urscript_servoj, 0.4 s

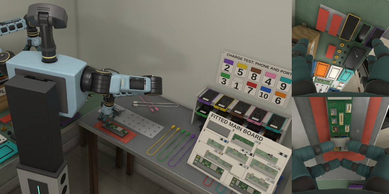R joints 70 52 -111 119 -121 61 97, 343 -159 875, 3 8 -100, -94 35 0, 19, tips 19 -17 109, 19 17 109, -19 7 109, -19 -7 108. L joints 116 73 -102 113 102 -98 130, 418 320 1177, 0 0 -100, 0 -100 0, 112, tips 19 66 131, 19 -66 131, -19 -66 131, -19 66 131. Torso joints 821. Base. Camera -1015 -670 1982, 83 18 -53, 25 -96 7
servoj([1.2273, 0.9012, -1.9411, 2.0717, -2.1181, 1.0573, 1.6921]) # right
rq_move(213) # right
set_thumb([0.019, -0.017, 0.109]) # right
set_index([0.019, 0.017, 0.109]) # right
set_middle([-0.019, 0.007, 0.109]) # right
set_ring([-0.019, -0.007, 0.108]) # right
servoj([2.0181, 1.2791, -1.7875, 1.9740, 1.7724, -1.7158, 2.2671]) # left
rq_move(0) # left
set_thumb([0.019, 0.066, 0.131]) # left
set_index([0.019, -0.066, 0.131]) # left
set_middle([-0.019, -0.066, 0.131]) # left
set_ring([-0.019, 0.066, 0.131]) # left
set_torso([0.821])
set_base([0.000, 0.000, 0.0000])

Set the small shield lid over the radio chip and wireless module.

servoj([1.2117, 0.8824, -1.9571, 2.0405, -2.1366, 1.0312, 1.6970]) # right
rq_move(220) # right
set_thumb([0.019, -0.016, 0.109]) # right
set_index([0.019, 0.016, 0.109]) # right
set_middle([-0.019, 0.006, 0.109]) # right
set_base([0.000, 0.000, 0.0001])
